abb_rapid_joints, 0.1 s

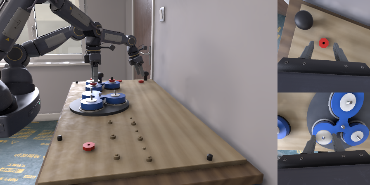R joints -28 42 8 89 -25 63 41, 447 22 129, 0 0 -100, 14 -99 0, 43. L joints 8 64 -13 32 -9 60 3, 738 376 77, 33 9 -94, 25 -97 0, 53. Torso joints 519. Base. Camera 448 -1061 358, 18 95 -27, 98 -19 0
T_ROB_R: MoveAbsJ [-28.1,41.8,8.2,89.3,-24.8,63.2,40.8], vmax, fine, tool0;
T_ROB_R: g_MoveTo 43.5;
T_ROB_L: MoveAbsJ [7.8,64.3,-13.4,31.7,-8.6,60.0,2.5], vmax, fine, tool0;
T_ROB_L: g_MoveTo 52.7;
Set_torso [518.7];
Set_base [0.0,0.0,0.0];

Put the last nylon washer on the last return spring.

T_ROB_R: MoveAbsJ [-28.1,41.6,8.2,90.0,-24.9,62.7,41.0], vmax, fine, tool0;
T_ROB_R: g_MoveTo 33.6;
